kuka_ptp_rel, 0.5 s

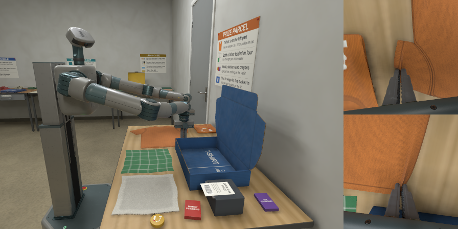R joints 74 18 -85 69 -105 84 -39, 709 -101 775, 0 0 -100, 100 0 0, 6. L joints 73 16 -76 44 -108 84 -64, 794 210 775, 0 0 -100, -100 0 0, 5. Torso joints 678. Base. Camera 463 -1284 1302, 13 96 -26, 99 -13 1

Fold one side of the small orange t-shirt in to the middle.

R: PTP_REL {A1 0.72, A2 1.46, A3 0.29, A4 3.82, A5 0.00, A6 0.79, A7 2.17}
R: GRIP(6.9)
L: PTP_REL {A1 1.20, A2 5.18, A3 0.92, A4 12.71, A5 0.47, A6 4.75, A7 6.85}
L: GRIP(6.6)
